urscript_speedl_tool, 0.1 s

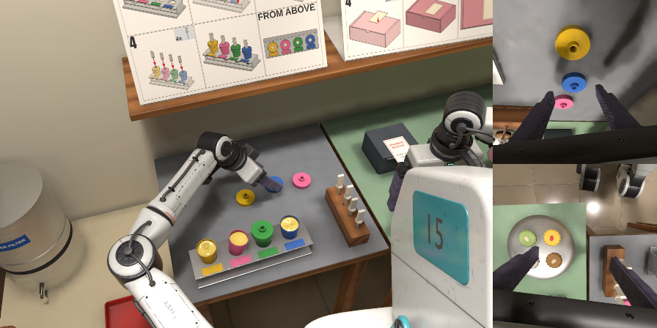R 355 762 543, 0 100 0, -100 0 -9, 128. L 18 878 718, 46 83 32, -58 0 82, 74. Base. Camera 932, -3 75 66, 100 5 0

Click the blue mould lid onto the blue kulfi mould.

speedl(in_tool([0.000, 0.000, 0.000, 0.00, 0.00, 0.00]), a=5) # right
rq_move(0) # right
speedl(in_tool([0.002, 0.004, 0.114, 0.00, 0.00, 0.00]), a=5) # left
rq_move(107) # left
set_base([0.000, 0.000, 0.00])
